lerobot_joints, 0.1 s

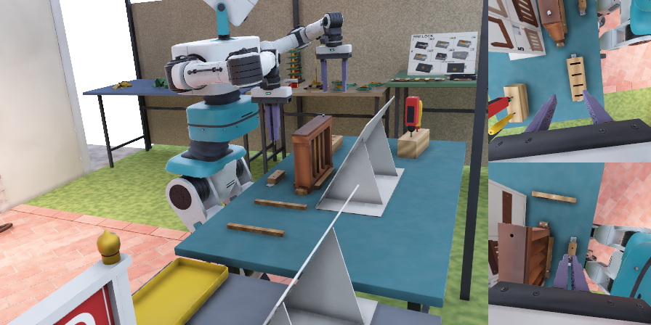R joints 96 23 -90 132 -84 88 15, 267 -53 170, 0 0 -100, -100 -5 0, 8. L joints 123 78 -103 121 -74 103 -43, 346 348 263, 0 -1 -100, -100 -4 0, 66. Torso joints 331. Base. Camera 942 -1405 577, -48 82 -31, 87 49 -8
{"right_j1.pos": 95.8, "right_j2.pos": 23.4, "right_j3.pos": -89.6, "right_j4.pos": 131.6, "right_j5.pos": -84.5, "right_j6.pos": 88.3, "right_j7.pos": 15.5, "right_grip.pos": 6, "left_j1.pos": 123.2, "left_j2.pos": 77.5, "left_j3.pos": -102.8, "left_j4.pos": 121.0, "left_j5.pos": -73.6, "left_j6.pos": 102.7, "left_j7.pos": -43.1, "left_grip.pos": 51, "t1.pos": 331.0, "forward.pos": 0.0, "left.pos": 0.0, "turn_left.pos": 0.0}

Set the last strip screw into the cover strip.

{"right_j1.pos": 98.9, "right_j2.pos": 27.0, "right_j3.pos": -86.0, "right_j4.pos": 126.4, "right_j5.pos": -78.8, "right_j6.pos": 91.7, "right_j7.pos": 7.1, "right_grip.pos": 0, "left_j1.pos": 123.1, "left_j2.pos": 77.5, "left_j3.pos": -102.9, "left_j4.pos": 121.1, "left_j5.pos": -73.7, "left_j6.pos": 102.7, "left_j7.pos": -43.1, "left_grip.pos": 51, "t1.pos": 331.1, "forward.pos": -0.2, "left.pos": 0.0, "turn_left.pos": 0.0}
